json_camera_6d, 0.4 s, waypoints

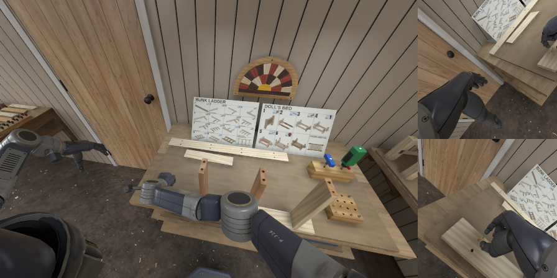R -211 240 739, -1 69 72, 1 -72 69, 8, tips 15 30 124, 15 64 125, 6 44 74, -9 40 65, -21 39 59. L -515 99 680, 0 72 69, -51 59 -62, 94, tips 15 8 124, 21 -101 125, 4 -101 125, -12 -102 122, -27 -99 105. Base. Head 10 44. Camera 1576, 0 -72 -69
{"right": {"position": [-0.211, 0.240, 0.739], "rotation": [-1.000, -0.015, 0.002, 0.012, -0.721, 0.693], "gripper": 0.008, "thumb": [0.015, 0.030, 0.124], "index": [0.015, 0.064, 0.125], "middle": [0.006, 0.044, 0.074], "ring": [-0.009, 0.040, 0.065], "little": [-0.021, 0.039, 0.059]}, "left": {"position": [-0.515, 0.099, 0.680], "rotation": [0.861, 0.354, -0.366, -0.509, 0.594, -0.623], "gripper": 0.094, "thumb": [0.015, 0.008, 0.124], "index": [0.021, -0.101, 0.125], "middle": [0.004, -0.101, 0.125], "ring": [-0.012, -0.102, 0.122], "little": [-0.027, -0.099, 0.105]}, "base": [0.000, 0.000, 0.000], "head": [0.181, 0.763]}

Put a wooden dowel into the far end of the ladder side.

{"right": {"position": [-0.212, 0.228, 0.747], "rotation": [-1.000, -0.005, 0.012, 0.012, -0.694, 0.720], "gripper": 0.009, "thumb": [0.015, 0.031, 0.124], "index": [0.015, 0.064, 0.125], "middle": [0.006, 0.044, 0.074], "ring": [-0.010, 0.040, 0.065], "little": [-0.021, 0.039, 0.059]}, "left": {"position": [-0.515, 0.099, 0.680], "rotation": [0.861, 0.354, -0.366, -0.509, 0.593, -0.623], "gripper": 0.094, "thumb": [0.015, 0.008, 0.124], "index": [0.021, -0.101, 0.125], "middle": [0.005, -0.102, 0.125], "ring": [-0.012, -0.101, 0.122], "little": [-0.028, -0.101, 0.104]}, "base": [0.000, 0.000, 0.000], "head": [0.181, 0.763]}
